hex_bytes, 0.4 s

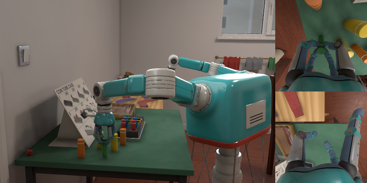R 203 330 1834, -19 97 16, 57 24 -78, 31, tips 0 -22 123, 90 0 114, 0 22 123, -96 0 108. L -129 405 1029, 0 100 1, -59 -1 80, 16, tips 0 15 122, 16 0 122, 0 -14 122, -14 0 123. Base. Camera 481, 0 19 98, 100 -1 0

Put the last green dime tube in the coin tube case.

800800800800800800C1E8008008008008008008008008008008008007478204837FE7D8800FD8800800800800800800800800800800800800800800800
